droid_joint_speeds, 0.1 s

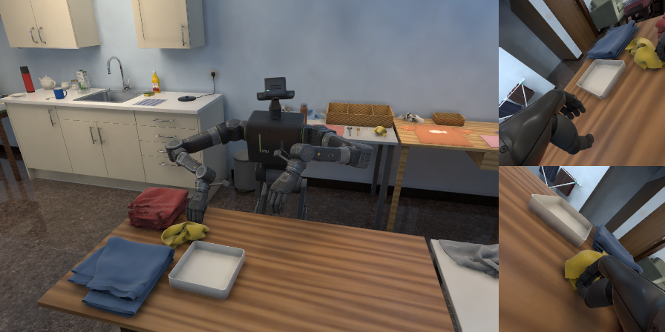R joints 82 53 -83 109 36 -63 66, 588 -218 19, 17 0 -98, 98 1 17, 0, tips 15 49 120, 20 56 125, 4 53 123, -13 51 122, -27 53 109. L joints 104 39 -79 89 76 -65 25, 627 128 183, 8 -4 -100, -88 46 -9, 44, tips 15 -17 124, 21 -76 125, 4 -77 125, -12 -77 122, -27 -79 110. Torso joints 182. Base. Camera 1668 321 843, -87 -25 -42, -27 96 -2

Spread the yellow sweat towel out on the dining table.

[0.31, 0.04, -0.19, 0.06, 0.18, -0.02, 0.04, 1.00, 0.000, 0.000, 0.000, 0.000, 0.000, 0.000, 0.000, 0.000, 0.000, 0.000, 0.000, 0.000, 0.000, 0.000, 0.000, 0.02, 0.00, 0.01, 0.00, 0.01, -0.01, 0.00, 0.54, 0.000, 0.000, 0.000, 0.000, 0.000, 0.000, 0.000, 0.000, 0.000, 0.000, 0.000, 0.000, 0.000, 0.000, 0.000, -0.006, 0.000, 0.000, 0.00]
